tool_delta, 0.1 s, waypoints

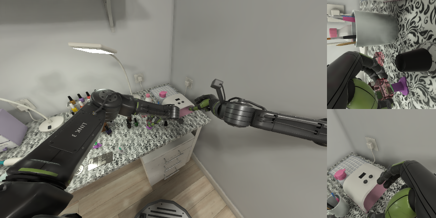R 151 340 402, -61 65 46, 60 1 80, 54, tips 15 12 125, 24 81 126, 6 82 125, -10 41 66, -22 39 59. L -88 534 458, -66 74 -13, 16 -4 -99, 33, tips 15 -21 124, 24 -70 125, 6 -69 125, -10 -43 56, -22 -42 50. Base. Head 7 42. Camera 1331, 0 67 74, 100 0 0

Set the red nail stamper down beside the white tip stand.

R500500500500500500499i500500500r500500499l500500500 L502500502500491500486t503482496i499508499m500509497r500500500l500500500 B501499500 E495497
